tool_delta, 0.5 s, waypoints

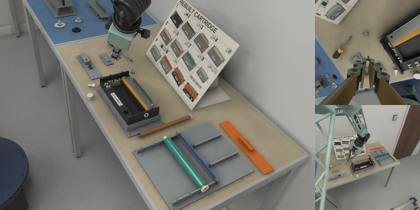R -102 685 1060, -18 84 50, -27 45 -85, 8. Base. Camera 818, 6 66 75, 100 -8 0

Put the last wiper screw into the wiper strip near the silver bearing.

R518509487552495581498
